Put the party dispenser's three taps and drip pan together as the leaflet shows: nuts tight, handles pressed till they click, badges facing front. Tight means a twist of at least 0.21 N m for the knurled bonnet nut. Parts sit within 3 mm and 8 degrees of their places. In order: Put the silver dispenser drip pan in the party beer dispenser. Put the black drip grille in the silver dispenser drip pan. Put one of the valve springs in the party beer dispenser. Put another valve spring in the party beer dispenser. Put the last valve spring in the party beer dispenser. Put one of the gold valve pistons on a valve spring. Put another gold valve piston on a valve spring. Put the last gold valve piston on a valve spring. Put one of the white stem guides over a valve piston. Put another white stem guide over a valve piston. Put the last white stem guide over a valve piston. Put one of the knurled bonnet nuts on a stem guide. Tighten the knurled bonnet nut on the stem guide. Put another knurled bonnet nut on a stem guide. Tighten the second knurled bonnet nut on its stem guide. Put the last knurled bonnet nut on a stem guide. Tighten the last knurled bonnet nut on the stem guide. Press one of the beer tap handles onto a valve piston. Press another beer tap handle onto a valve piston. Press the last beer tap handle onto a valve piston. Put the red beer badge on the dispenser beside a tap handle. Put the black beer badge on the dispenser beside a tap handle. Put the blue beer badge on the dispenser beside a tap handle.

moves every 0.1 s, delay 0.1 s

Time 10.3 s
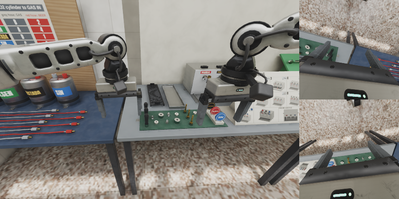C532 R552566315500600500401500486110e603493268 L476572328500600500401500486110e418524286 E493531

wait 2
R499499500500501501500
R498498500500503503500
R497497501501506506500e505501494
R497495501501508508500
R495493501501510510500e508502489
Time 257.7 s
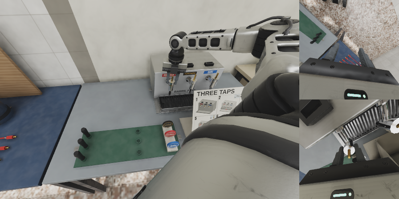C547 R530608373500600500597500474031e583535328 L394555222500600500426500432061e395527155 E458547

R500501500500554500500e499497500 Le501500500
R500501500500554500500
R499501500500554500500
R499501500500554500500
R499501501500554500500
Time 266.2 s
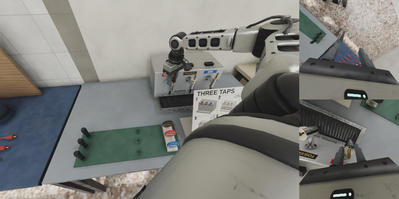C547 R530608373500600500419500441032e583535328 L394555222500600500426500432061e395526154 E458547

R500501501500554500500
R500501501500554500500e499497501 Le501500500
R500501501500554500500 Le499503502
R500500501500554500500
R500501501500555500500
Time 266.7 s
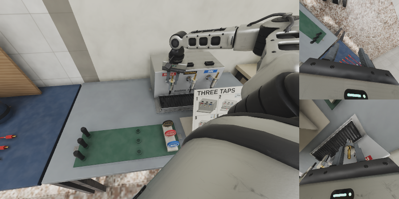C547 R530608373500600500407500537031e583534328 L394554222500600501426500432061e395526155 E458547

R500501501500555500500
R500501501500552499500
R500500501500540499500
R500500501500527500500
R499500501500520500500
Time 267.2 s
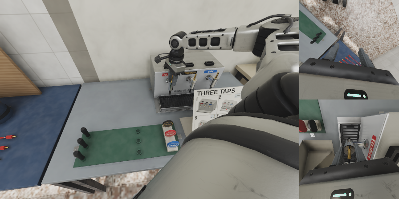C547 R530608373500600500468500595033e583534328 L394554222500600500426500432061e395526155 E458547

R499500501500519500500
R499500501500519500500
R500500501500519500500
R500500501500519500500
R499500501501518500500
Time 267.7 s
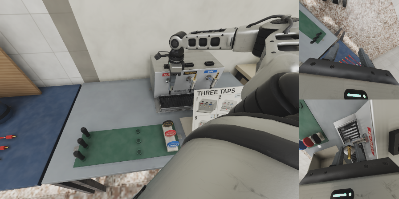C547 R530608373500600500503500600032e583535328 L394554222500600500426500432061e395526155 E458547

R499500501501512500500
hold
hold
R500500501500508500500
R500500501500515500500
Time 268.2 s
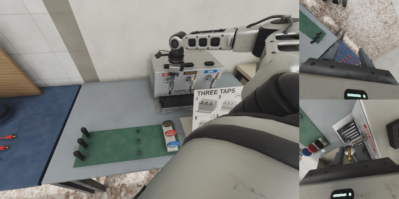C547 R529608373500600500517500598032e583535328 L394554222500600500426500432061e395526155 E458547

R500500501500518500500e500497500
R500500501500516500500
R500500501500510500500
hold
hold
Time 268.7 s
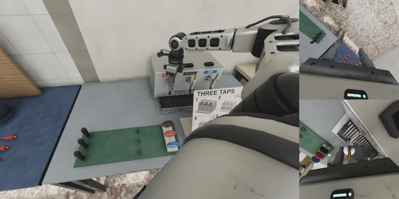C547 R529609373500600500540500592031e582535328 L394555222500600500426500432061e395527154 E458547

R500500500500502500512
hold
hold
R500500500
R500500500500496500500
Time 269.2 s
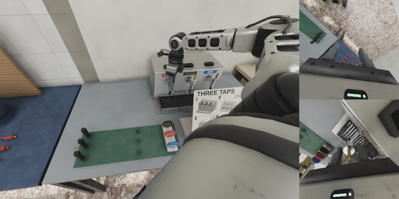C547 R529609373500600500542500591043e582535328 L394555222500600500426500432061e395527154 E458547

R500500500500477500500
R500500500500458500500
R500500500500449500500
R500498500500451500500
R499489499500469500500
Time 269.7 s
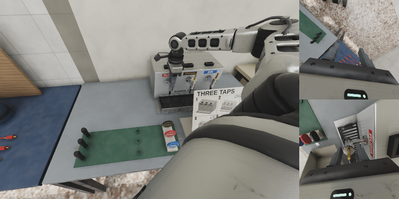C547 R529609373500600500481500598043e583535328 L394555222500600500426500432061e395527154 E458547

R494480497500488501500
R479484490500491500500e494493504 Le501500500
R463494482500487500500e483493511
R454500478500484500500e476493514
R451504476499484500500
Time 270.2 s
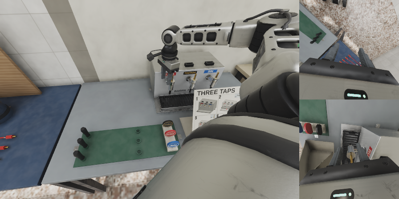C547 R518602367500600500451500587043e580532329 L394554222500600500426500432061e395526154 E458547

R450505476500484500500
R450506476500483500500
R450506476500483500500
R450506475500483501500e460496511
R451506476500483501500
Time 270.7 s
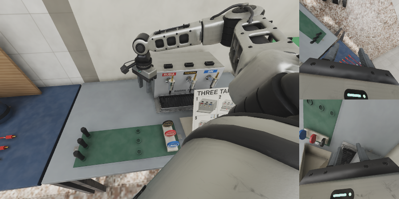C547 R491605353500600500426500568043e561530337 L394554222500600500426500432061e395526154 E458547

R451506476500483500497
R450508476500483500497
R451510476500484500500
R452512477500483501500e452505497
R452514477500483501500
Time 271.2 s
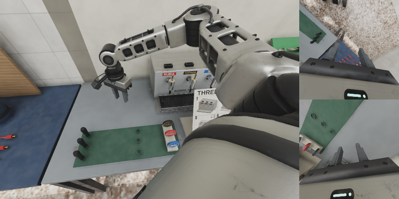C547 R465609340501600500409500541040e536531340 L394554222500600500426500432061e395526154 E458547

R452517477500483500500
R453519477500483500500
R453519477500483501500
R454519478500484501500e456517478
R455520479500484501500e455516473
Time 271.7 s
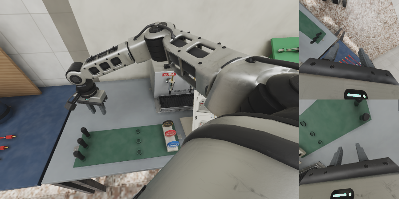C547 R439619327500600500400500510040e509539332 L394554222500600500426500432061e395526154 E458547

R457519480500484501500
R466515483500487501500
R476511488500491500500
R488505495
R496501499
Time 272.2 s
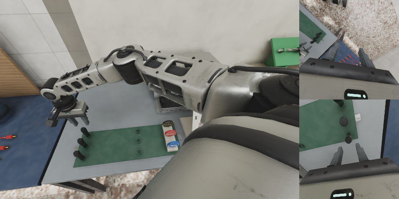C547 R421627317501600499401500486040e489548317 L394554222500600500426500432061e395526154 E458547

R500500501501500501500
hold
hold
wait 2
R500500501
hold
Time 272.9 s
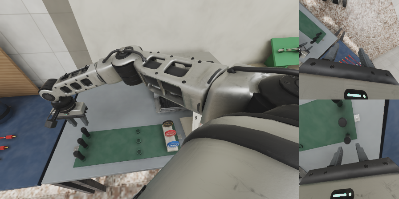C547 R421627317500600500401500486040e489548316 L394554222500600500426500432061e395526154 E458547

hold
hold
R502505494
R503511488
R503518490
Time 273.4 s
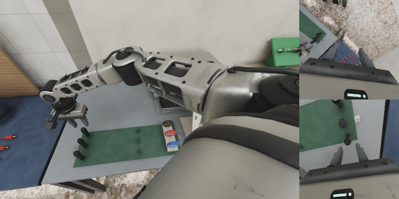C547 R421629316500600500401500486040e489549317 L394554222500600500426500432061e395526154 E458547

R501522496
R500522499
R500518500
R500511500
hold
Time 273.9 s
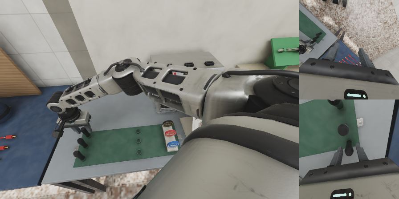C547 R422639314500600500401500486040e488555313 L394554222500600500426500432061e395526154 E458547

hold
R500499500500500500460
hold
hold
hold
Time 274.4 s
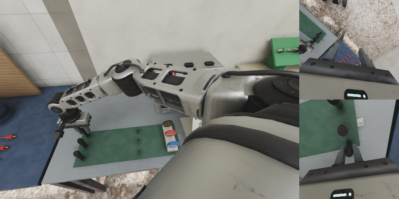C547 R422639314500600500401500486023e488556313 L394554222500600500426500432061e395526154 E458547

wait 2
R500488500
R502476501e504482511
R514469506e516474523
R528469511e527473531
R540475516e539477534
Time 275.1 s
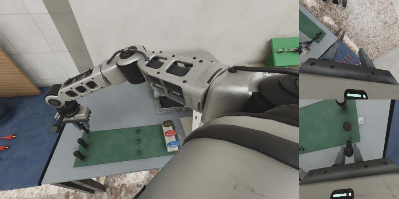C547 R426629316499600501401499486023e491549319 L394554222500600500426500432061e395526154 E458547

R547482518e543482531
R550485518e546484527
R550485519e546482522
R550486519
R549486519
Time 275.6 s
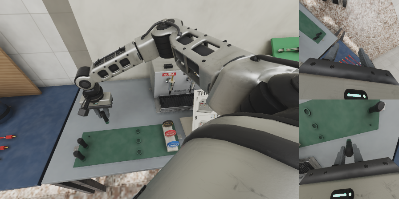C547 R451619326499600500401499486023e514538335 L394554222500600500426500432061e395526154 E458547

R550487519
R549486519
R549486518
R549486518e549491498
R549486518 Le499503502
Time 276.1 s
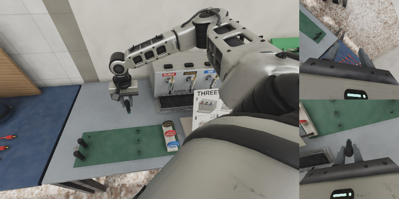C547 R477612336499600500401499486023e543533340 L394554222500600500426500432061e395526154 E458547

R549486518e548495490
R549486518
R548484519
R549486519
R548485519
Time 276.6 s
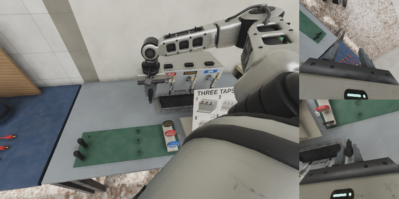C547 R504603347499600500401499486023e570531334 L394554222500600500426500432061e395526155 E458547

R548486518
R548486518
R548486519
R549485519
R549485518
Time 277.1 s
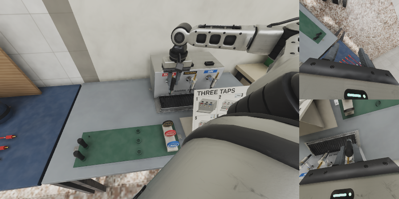C547 R530596357499600500401499486023e591535322 L394554222500600500426500432061e395526155 E458547

R548486518
R548486519e512509484
R548486519e510508487
R548486518e507507490
R549486518e505504493
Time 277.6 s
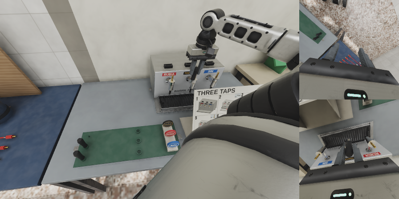C547 R556588368499600500401499486023e600539311 L394554222500600500426500432061e395526155 E458547

R549485519e503501496
R548485519
R547486518
R544487517
R535490514
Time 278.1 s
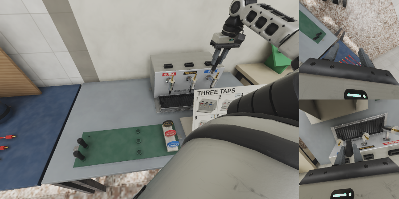C547 R582580378499600500401499486023e602540309 L394554222500600500426500432061e395526155 E458547

R524493510
R512496506
R504498502
hold
hold
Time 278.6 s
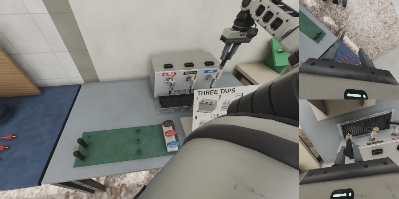C547 R592577381500600500401500486023e600538312 L394554222500600500426500432061e395526155 E458547

R499507501
R499515500
R500516500
R501513500
R500507500
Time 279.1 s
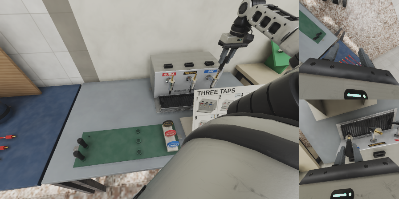C547 R591583382500600500401500486023e601539311 L394554222500600500426500432061e395526155 E458547

hold
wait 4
R500500499
hold
hold
hold
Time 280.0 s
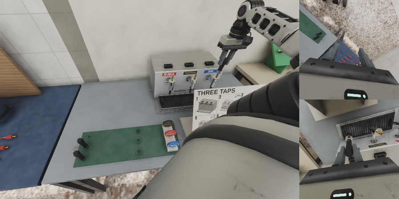C547 R591584381500600500401500486023e601539310 L394554222500600500426500432061e395526155 E458547

R500507500e499504501
R500514500
R500515500
R500513500
R500511500
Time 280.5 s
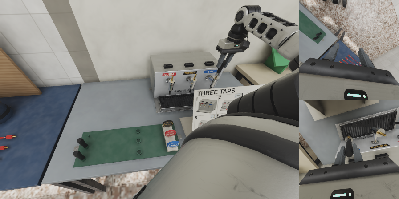C547 R591588382500600501401500486023e601540311 L394554222500600501426500432061e395526155 E458547

R502511500
R503507500
R503503499
R502498500
R502495500
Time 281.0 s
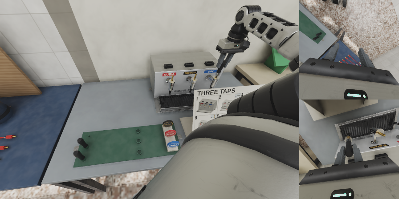C547 R591588381499600500401499486023e601540310 L394554222500600500426500432061e395526155 E458547

R501494500
hold
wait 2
R499498500
R499500500
R500501500
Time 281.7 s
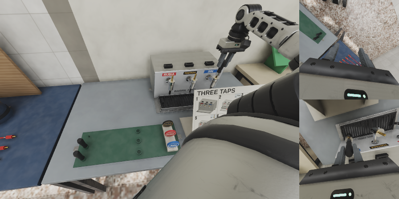C547 R591587381500600500401500486023e601540310 L394554222500600500426500432061e395526155 E458547

R500501500500500500517
hold
hold
hold
R500500497
R502500488
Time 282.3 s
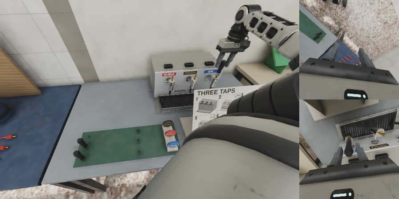C547 R591587382500600500401500486040e601540310 L394554222500600500426500432061e395526155 E458547

R501501477
R490503468
R477506465e512515475
R464509471
R455511478
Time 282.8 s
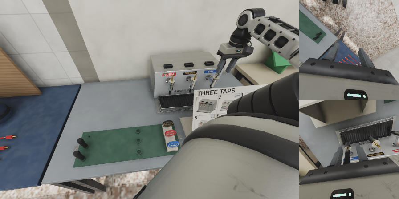C547 R587589369500600501401500486040e607545300 L394554222500600500426500432061e395526155 E458547

R451511481
R450511482e497500506
R450512482e495500510
R450512482
R450512482
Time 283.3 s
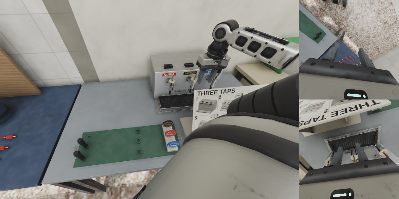C547 R562595357500600501401501486040e607546301 L394554222500600500426500432061e395526155 E458547

R450511482
R451511482
R451511482
R451511482
R451511482
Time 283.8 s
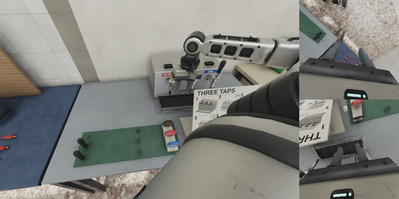C547 R535601347500600500401500486040e599539313 L394554222500600500426500432061e395526155 E458547

R451511482
R451511482e458484532
R451511482
R451511483
R451512482
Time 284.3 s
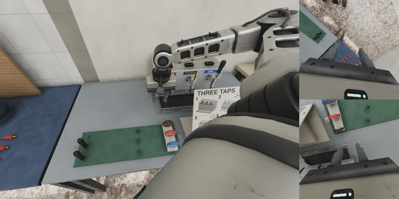C547 R509607336501600500401501486040e577531331 L394554222500600500426500432061e395526155 E458547

R451511482
R450510483e443497514
R451511483e442499509
R451511482
R451511482
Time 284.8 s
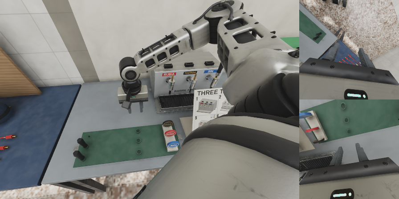C547 R482613326501600500401501486040e546529340 L394554222500600500426500432061e395526155 E458547

R451511482
R452511482
R452511482e449510488
R451511482e452508484
R451511482
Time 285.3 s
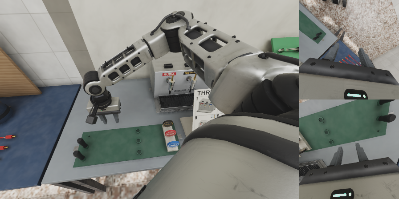C547 R456620315501600500401501486040e518535336 L394554222500600500426500432061e395526155 E458547

R452511482
R453510483
R456510484
R464508488
R475505492
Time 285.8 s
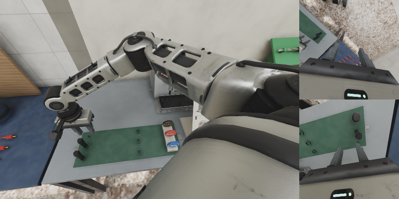C547 R430626305501600500401500486040e494543323 L394554222500600500426500432061e395526155 E458547

R487503497
hold
R500500501
hold
hold
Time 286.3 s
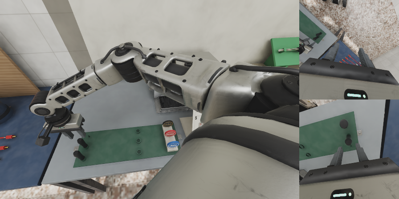C547 R423627302500600500401500486040e489546317 L394554222500600500426500432061e395526155 E458547

hold
R500500501
hold
R500500501
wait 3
R501507495
R501513491e495504495
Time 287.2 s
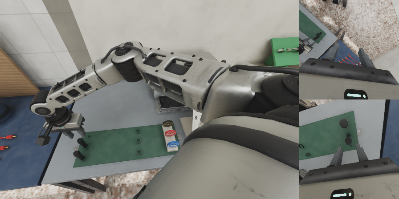C547 R423627303500600500401500486040e489546317 L394554222500600500426500432061e395526155 E458547

R501519492
R500521497
R500521499
R500517500
R500510500
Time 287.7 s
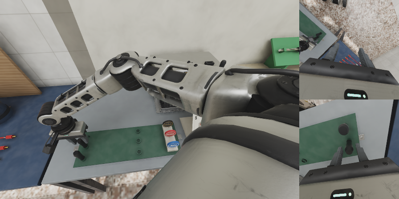C547 R424638300500600500401500486040e487551314 L394554222500600500426500432061e395526155 E458547

hold
hold
R500500500500500500460
hold
hold
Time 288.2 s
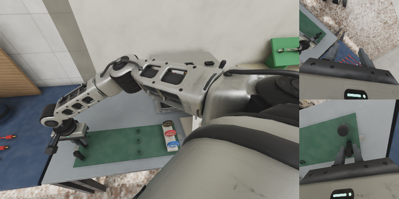C547 R424639300500600500401500486023e487553313 L394554222500600500426500432061e395526155 E458547

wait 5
R500500499
hold
hold
hold
R500488500
R502476501
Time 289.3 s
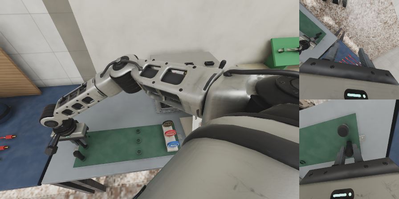C547 R424639300500600500401500486023e487553313 L394554222500600500426500432061e395526155 E458547

R513468507
R526468514e523471527
R536473520
R543480523
R546483524
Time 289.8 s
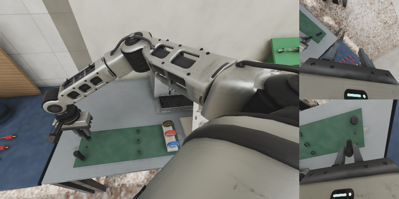C547 R433625305499600500401499486023e497541325 L394554222500600500426500432061e395526155 E458547

R546484525
R546484525e545483519 Le500500501
R546484524e547484515
R545483524e547487511
R546484525e551489508
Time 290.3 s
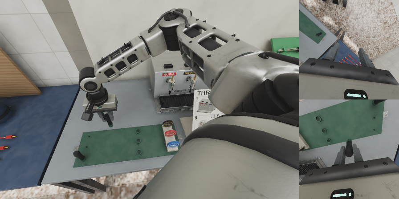C547 R458615319499600500401499486023e522532337 L394554222500600500426500432061e395526155 E458547

R546484524e552491504
R545484524e552492500
R545484524e551494496
R545483524e550495492
R545484524e548498489
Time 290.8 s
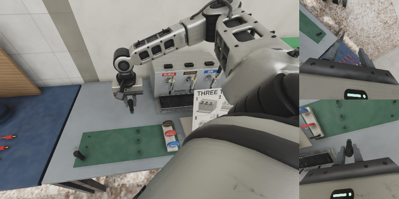C547 R482606333499600500401499486023e550527339 L394554222500600500426500432061e395526154 E458547

R545484524e547501486
R545483525
R545484524
R545484524
R545483525
